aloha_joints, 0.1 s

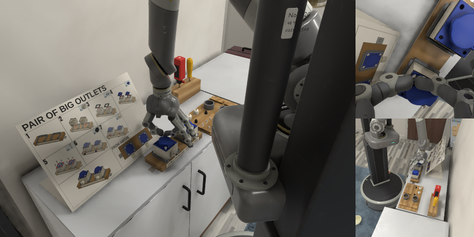R joints -60 38 -18 125 29 23 113, 384 316 89, 0 0 -100, -29 -96 0, 1, tips 0 -15 158, 30 101 174, 0 10 159, -30 100 174. Torso joints 781. Base. Camera -335 336 674, 81 -8 -58, -10 -99 -1
[-1.047, 0.668, -0.321, 2.182, 0.514, 0.406, 1.975, 0.01, 0.000, -0.015, 0.158, 0.030, 0.101, 0.174, 0.000, 0.010, 0.159, -0.030, 0.100, 0.174, 0.781, 0.000, 0.000, 0.000]

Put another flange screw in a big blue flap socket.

[-1.048, 0.668, -0.320, 2.183, 0.516, 0.402, 1.977, 0.02, 0.000, -0.016, 0.158, 0.030, 0.101, 0.174, 0.000, 0.012, 0.160, -0.030, 0.101, 0.174, 0.781, 0.000, 0.000, 0.000]
